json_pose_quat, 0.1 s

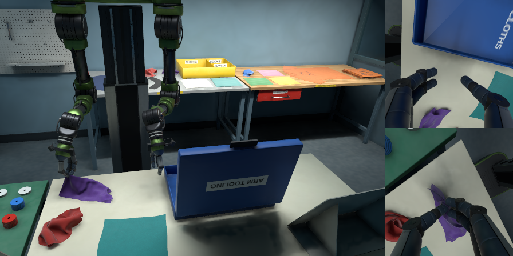R 392 -275 97, 0 0 -100, -89 46 0, 0, tips 0 -10 144, 12 2 146, -12 2 145. L 448 116 117, 0 0 -100, 99 15 0, 44, tips 0 31 146, 12 -30 147, -12 -30 147. Base. Camera 1541 12 864, -87 21 -44, 22 98 3
{"right": {"position": [0.392, -0.275, 0.097], "rotation": [0.000, 0.521, -0.853, -0.001], "gripper": 0.000, "thumb": [0.000, -0.010, 0.144], "index": [0.012, 0.002, 0.146], "middle": [-0.012, 0.002, 0.145]}, "left": {"position": [0.448, 0.116, 0.117], "rotation": [0.000, 0.651, 0.759, -0.001], "gripper": 0.044, "thumb": [0.000, 0.031, 0.146], "index": [0.012, -0.030, 0.147], "middle": [-0.012, -0.030, 0.147]}, "base": [0.000, 0.000, 0.000]}

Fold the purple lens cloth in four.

{"right": {"position": [0.392, -0.276, 0.097], "rotation": [0.000, 0.517, -0.856, -0.002], "thumb": [0.000, 0.019, 0.126], "index": [0.012, -0.021, 0.132], "middle": [-0.012, -0.019, 0.133]}, "left": {"position": [0.448, 0.111, 0.117], "rotation": [0.000, 0.654, 0.756, -0.001], "gripper": 0.037, "thumb": [0.000, 0.026, 0.146], "index": [0.012, -0.025, 0.147], "middle": [-0.012, -0.025, 0.147]}}
